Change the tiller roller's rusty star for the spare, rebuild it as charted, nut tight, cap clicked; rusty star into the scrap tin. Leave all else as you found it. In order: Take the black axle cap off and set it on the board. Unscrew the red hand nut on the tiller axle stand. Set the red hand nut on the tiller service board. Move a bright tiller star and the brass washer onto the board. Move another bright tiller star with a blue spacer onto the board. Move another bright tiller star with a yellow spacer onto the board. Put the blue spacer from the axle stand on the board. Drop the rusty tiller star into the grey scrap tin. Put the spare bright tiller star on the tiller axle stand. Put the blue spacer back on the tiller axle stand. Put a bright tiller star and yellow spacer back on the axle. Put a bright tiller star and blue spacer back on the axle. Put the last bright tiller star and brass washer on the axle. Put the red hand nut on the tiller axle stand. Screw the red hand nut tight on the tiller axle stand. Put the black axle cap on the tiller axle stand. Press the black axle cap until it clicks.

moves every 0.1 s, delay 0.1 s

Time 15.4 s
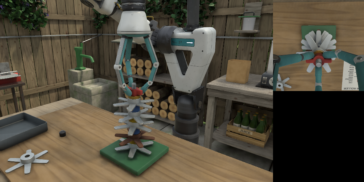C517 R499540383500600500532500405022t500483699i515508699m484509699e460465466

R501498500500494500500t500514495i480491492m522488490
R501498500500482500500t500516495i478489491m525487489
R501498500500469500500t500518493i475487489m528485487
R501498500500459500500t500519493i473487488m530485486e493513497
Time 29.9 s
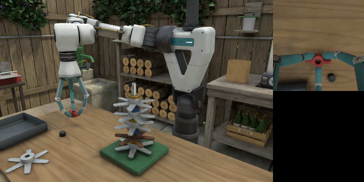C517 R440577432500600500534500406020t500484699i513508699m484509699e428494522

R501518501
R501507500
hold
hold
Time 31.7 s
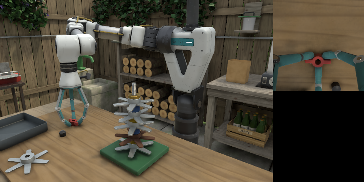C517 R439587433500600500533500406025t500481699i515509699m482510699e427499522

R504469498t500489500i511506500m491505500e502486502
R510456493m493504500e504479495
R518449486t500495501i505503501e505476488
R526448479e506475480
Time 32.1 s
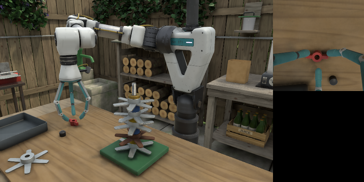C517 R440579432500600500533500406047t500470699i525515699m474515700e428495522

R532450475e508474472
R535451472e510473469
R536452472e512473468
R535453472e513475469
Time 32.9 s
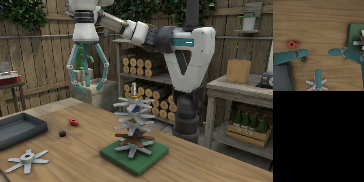C517 R462544413500600500533500406050t500468700i527516700m473516700e437475501

R542464467
R546474464
R548482462e528487457
R549492460e530490456
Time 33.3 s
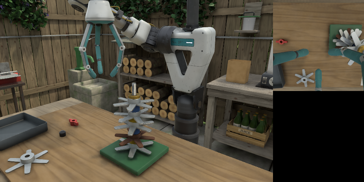C517 R477531402500600500533500406050t500468700i527516700m473516700e446467487

R549497460e531494456
R544501465e527499462
R536502472e523501469
R523501483
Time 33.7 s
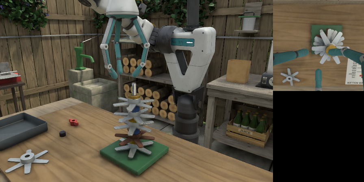C517 R494529388500600500533501406050t500468700i527516700m473516700e457464471

hold
hold
hold
hold
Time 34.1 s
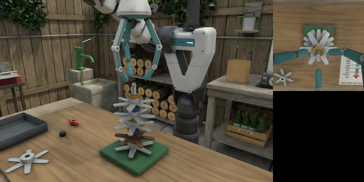C517 R499529383500600500533500406050t500468700i527516700m473516700e461464466

hold
R502513500
R501526500
R501537500
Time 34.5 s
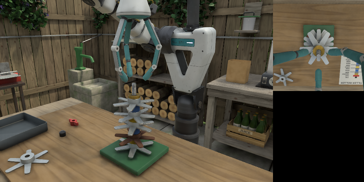C517 R499530383500600500533500406050t500468700i527516700m473516700e461464466

R501537500e492515496
R502530500
R502520500
hold
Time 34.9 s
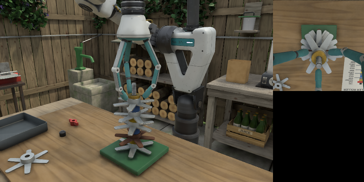C517 R499542383500600500533500406050t500468700i527516700m473516700e458469465

R501504500
hold
hold
hold
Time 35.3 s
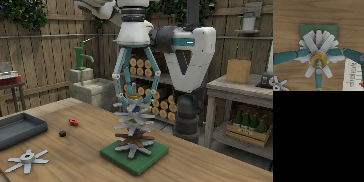C517 R499546383500600500533500406050t500468700i527516700m473516700e457471465

Rt500506500i495497500m505497500
Rt500512500i490494500m510494500
Rt500512500i490494500m510494500
Rt500506498i492495498m507496498
Rt500511496i485491495m514492495
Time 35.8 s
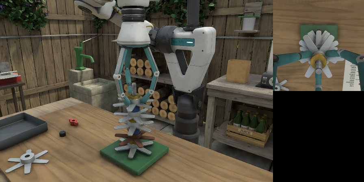C517 R499546383500600500533500406035t500477700i521512700m479512700e457470465

Rt500517494i478487491m521488492
R501492500t500516495i479488492m520489493
R501478500
R502461500t500516495i478487491m521488492
R502447500t500518494i475486490m524486491e512479504
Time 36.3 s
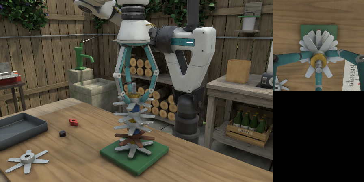C517 R499544383500600500533500406034t500478699i521512700m480512700e458470465

R498446501t500521493i472484488m526484489e512479504
R492452502t500522492i471483487m528483488e508483506
R480467504e498493509
R465484507e487502514
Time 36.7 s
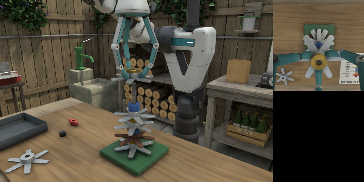C517 R498526383500600500533500406033t500478699i521512700m480512700e461463467

R453498510e479509518
R446507512e476512520
R445516512e475516520
R449525511e475520519
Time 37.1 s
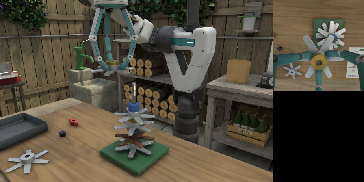C517 R485523386500600500533500406033t500478699i521512700m480512700e455464473

R457536509e477523515
R467546507e479526511
R477553505e481528508
R485557503e483531503
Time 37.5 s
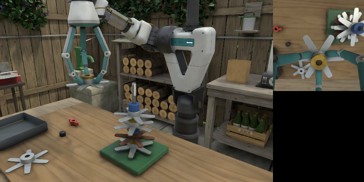C517 R465536390500600500533500406033t500478699i521512700m480512700e446472480

R490559502e486529502
R492560502e487530502
R493560502e489529500
R494559502e490531500
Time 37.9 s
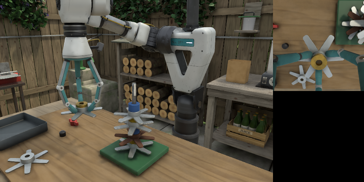C517 R460558391500600500533500406033t500478699i521512700m480512700e441482481

R495556502e492531497
R498550501e494527497
R500537500e496520498
R502525500e498515497
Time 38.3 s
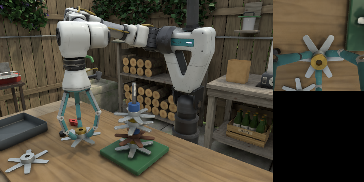C517 R457577391500600500533500406033t500478699i521512700m480512700e438492480

R502513500e499509498
hold
R501500500
hold
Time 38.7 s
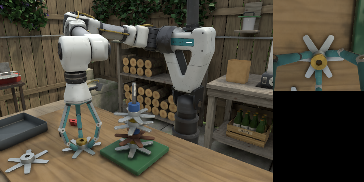C517 R457586391500600500533500406033t500478699i521512700m480512700e438496479

hold
R501500501t500521493i471483488m527484489
Rt500514496i479488492m520488493
Rt500501499i495497497m505497497
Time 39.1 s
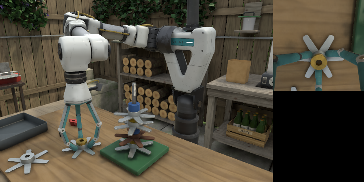C517 R457587391500600500533500406033t500478699i521512700m480512700e437496480

R502500500t500492501i505503500m495503500
Rt500490501i507504500m493504500
R502496500t500490501i508505500m492505501
R502483500t500497500i504502500m496502500
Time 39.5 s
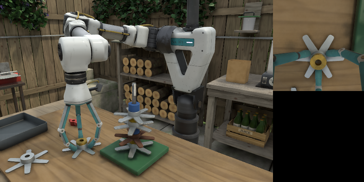C517 R457587391500600500533500406039t500474699i522513699m478513699e437496480

R502467500m499500500
R505451499i499500500e504477503
R508441499e507472501
R511435498e509470500
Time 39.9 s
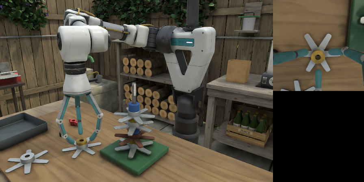C517 R458578391500600500533500406051t500468699i528516699m472516699e438492480

R513434498e511470498
R514433498e512471498
R516435497e514472496
R520437496e517471493
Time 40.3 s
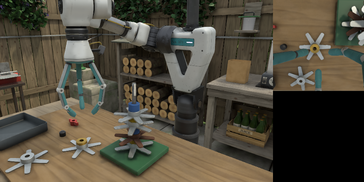C517 R462554391500600500533500406051t500468699i527516699m472516699e442480481

R527441495e520471490
R540452493
R552465490
R560482488
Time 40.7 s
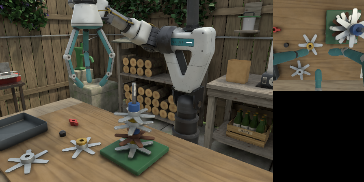C517 R470533389500600500533500406051t500468699i527516699m472516699e449470478

R563492487e524489476
R558500489e523491478
R549501491
R530501495
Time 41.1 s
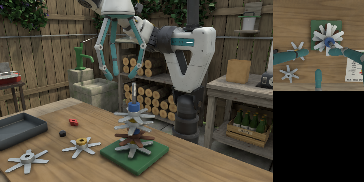C517 R489529385499600500533500406051t500468699i527516699m472516699e458465469

R514500498
hold
hold
hold
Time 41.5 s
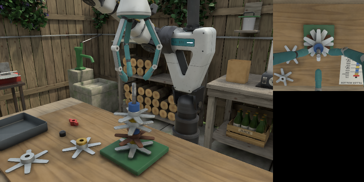C517 R499529383499600500533500406051t500468699i527516699m472516699e461464466

R502512500
R501526500
R501542500
R501549500e490520495
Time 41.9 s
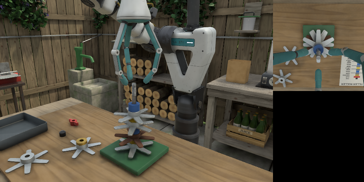C517 R499534383500600500533500406051t500468699i527516699m472516699e460466466

R502548500
R502541500
R501529500
R501519501
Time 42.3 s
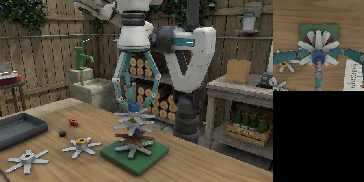C517 R499550383500600500533500406051t500468699i527516699m472516699e457473464

R501509500
hold
hold
Rt500503500i498499500m502499500
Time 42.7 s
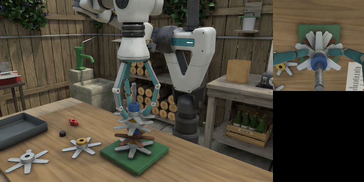C517 R499555383500600500533500406051t500468699i527516699m472515699e455475464

R502500500t500508500i493496500m507496500
Rt500512500i490494500m510495500
Rt500510500i490494500m510495500
Rt500508498i491495498m510495498
